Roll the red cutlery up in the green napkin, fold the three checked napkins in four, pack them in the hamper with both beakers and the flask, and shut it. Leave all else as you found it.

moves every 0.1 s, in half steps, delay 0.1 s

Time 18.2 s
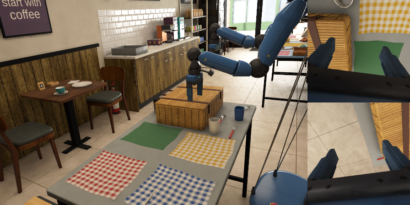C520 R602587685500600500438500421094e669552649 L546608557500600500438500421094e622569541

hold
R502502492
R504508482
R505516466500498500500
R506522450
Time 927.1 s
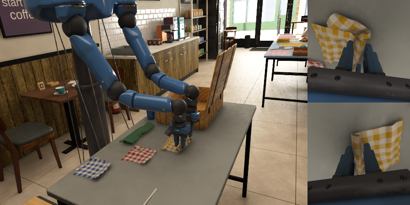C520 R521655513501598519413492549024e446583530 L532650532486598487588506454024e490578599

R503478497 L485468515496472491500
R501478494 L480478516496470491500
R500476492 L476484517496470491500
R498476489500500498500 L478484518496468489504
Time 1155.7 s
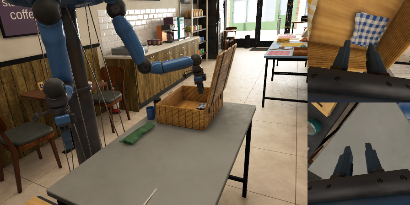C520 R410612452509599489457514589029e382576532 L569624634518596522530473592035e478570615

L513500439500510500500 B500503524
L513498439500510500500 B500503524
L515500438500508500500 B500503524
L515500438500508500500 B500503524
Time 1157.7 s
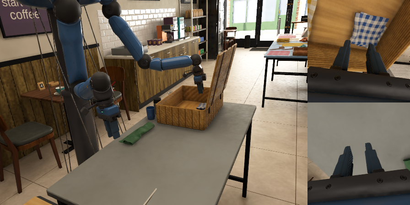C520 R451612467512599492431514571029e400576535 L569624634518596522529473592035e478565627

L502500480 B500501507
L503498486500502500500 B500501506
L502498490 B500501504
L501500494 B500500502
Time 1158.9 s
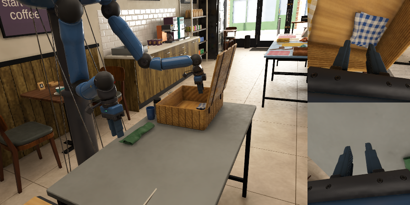C520 R454612469512599492430514570029e401576535 L568624634518596522529473592035e478565628

L490498492498496502500
L476494481496490501504
L462492469493484503500
L449488461489480504508
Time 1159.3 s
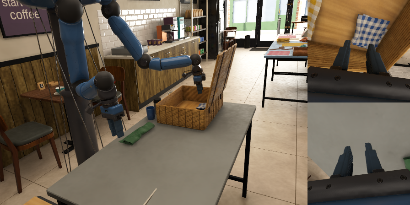C520 R454612469512599492430514570029e401576535 L566624632516596521526475593035e477566627

L439486452487474505500
L434486447487472505504
L432486445486472507500
L430486444486470507504
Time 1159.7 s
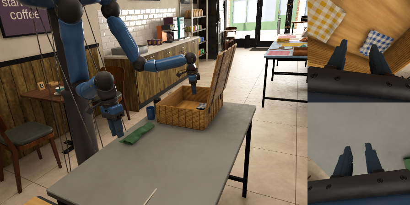C520 R454612469512599492430514570029e401576535 L553621622510598515509484598047e468570626

L428488444487470505500
L426490443489470504503
L425494441491470502500
L423498441493470503503
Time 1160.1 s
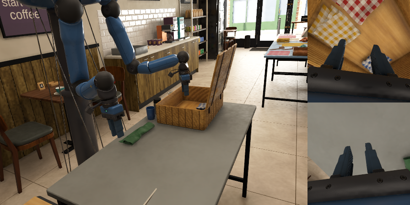C520 R454612469512599492430514570029e401576535 L537618609504600507487494599054e458573625

L422500443495468503500
L425500441496468501503
L425500441496470501500
L424500443496470501504
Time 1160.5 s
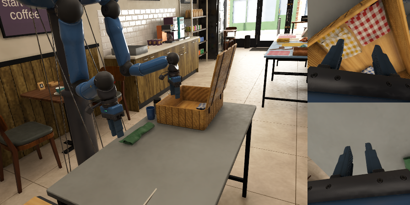C520 R454612468512599492430514570029e401576535 L518618594502600504461497592060e445576626

L424502443496470501500
L423502441495470503500
L424506443495470503500
L425512447498472502505
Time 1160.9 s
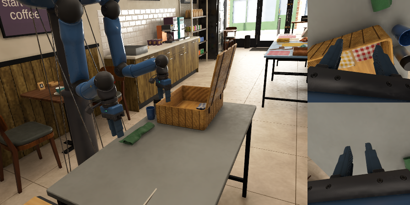C520 R454612469512599492430514570029e401576535 L503618583501600501443499582064e439576628

L426520452498474500500
L430526455498474500500
L432528455498474502500
L431530457500476502504
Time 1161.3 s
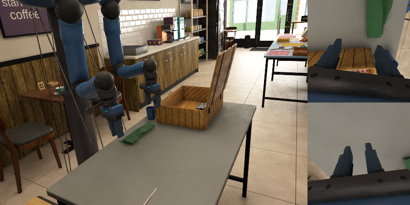C520 R454612468512599492430514570029e401576535 L486622572501600501427500569069e434577631

L431532459500478502500
L433534459498478500500
L442542465498480500500
L452548474500486502500
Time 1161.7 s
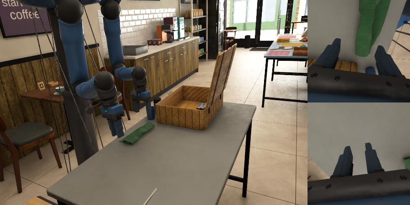C520 R454612468512599492430514570029e401576535 L471629563500600500416500554073e433577633

L471552484500492502500
L483552492
L492542498
L496528499
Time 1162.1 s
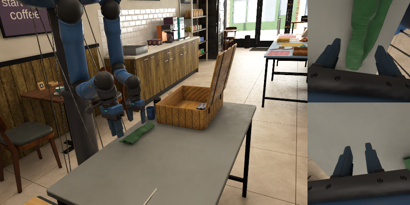C520 R454612468512599492430514570029e401576535 L463642559500600501412500548073e433577633

L496514499
hold
hold
hold
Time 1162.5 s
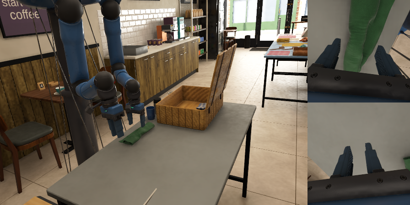C520 R454612469512599492430514570029e401576535 L463644559500600500412500548073e433577633

L500510500500500500503
L500520500500500500506
L498528502
L498534502500500500503
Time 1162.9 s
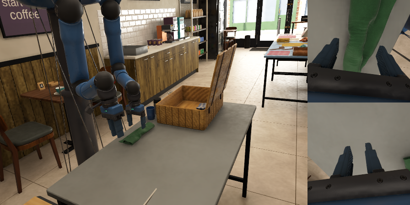C520 R454612469512599492430514570029e401576535 L463647559500600500412500548079e433577632

L498538502
L496536501
L496532501
L498526502
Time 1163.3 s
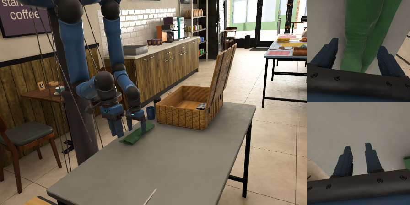C520 R454612468512599492430514570029e401576535 L462656560500600501412499548082e433577631

L500522502
L500518500
L500514500
L500512500
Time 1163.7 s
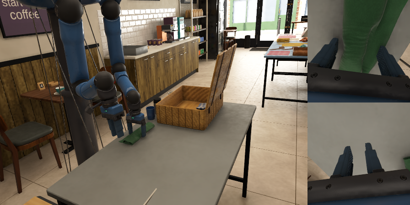C520 R454612469512599492430514570029e401576535 L462660560500600500412500548082e434577630

hold
L500500500500500500495
L502502500
L502502498498500500492
L504500499
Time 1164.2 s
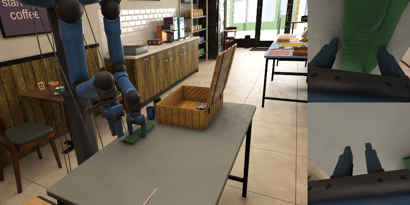C520 R454612469512599492430514570029e401576535 L462662560499600500412499548082e434577630

L504500499
L503502497500500498492
L503502497
L504502499500500500492
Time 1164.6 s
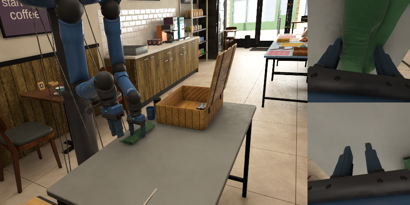C520 R454612469512599492430514570029e401576535 L463662559500600500412500548066e434577629

L504502499
L504500499500500498492
L504500499
L502502498498500500497
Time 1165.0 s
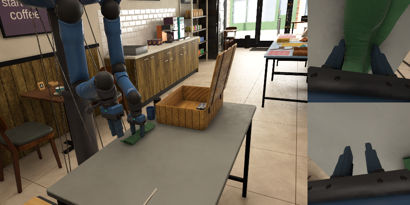C520 R454612469512599492430514570029e401576535 L463661559500600501412499548051e435577629

hold
hold
hold
L500502500500500500492
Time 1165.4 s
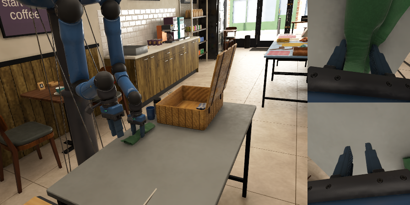C520 R454612469512599492430514570029e401576535 L464661559500600500412500548048e435577629

hold
L500502498500500498492
hold
L500502500500500500492
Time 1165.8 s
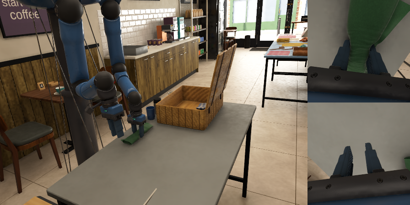C520 R454612469512599492430514570029e401576535 L464661559500600500412500548035e435577628

L502502500498500500492
L500502500500500500492
hold
L500504502500500500492
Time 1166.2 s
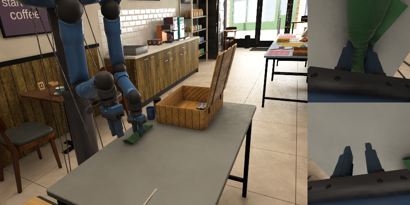C520 R454612469512599492430514570029e401576535 L464661559500600500412500548026e435577628

hold
L500504502
hold
L502506502500500500492
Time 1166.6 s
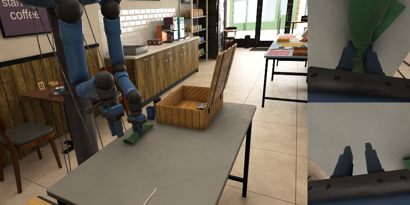C520 R454612469512599492430514570029e401576535 L464661559500600500412500548024e435577628

hold
hold
hold
hold
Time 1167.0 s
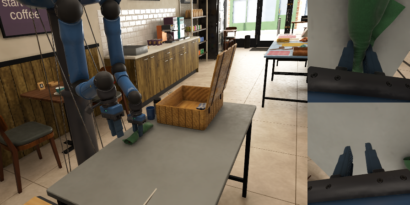C520 R454612469512599492430514570029e401576535 L464661559499600499412500548024e435577629

hold
hold
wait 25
L500502502
L500496502
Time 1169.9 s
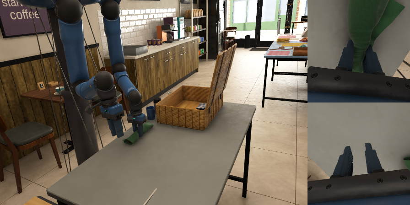C520 R454612469512599492430514570029e401576535 L464661559499600499412500548024e435577629

L502492502
L502488500
L500484498500500500492
L498484500
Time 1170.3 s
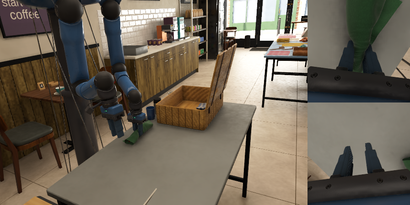C520 R454612468512599492430514570029e401576535 L464659559500600500412500548022e434577629

L498484502
L500484500
L500484500
L500486500
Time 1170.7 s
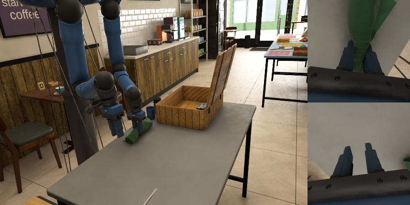C520 R454612468512599492430514570029e401576535 L464655559500600500412500548022e434577630

hold
hold
hold
hold
hold
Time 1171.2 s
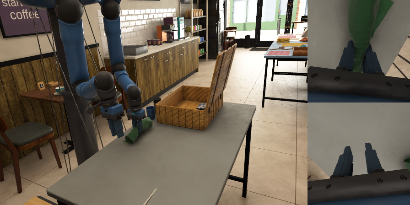C520 R454612469512599492430514570029e401576535 L464654559500600500412500548022e434577631

hold
hold
hold
hold
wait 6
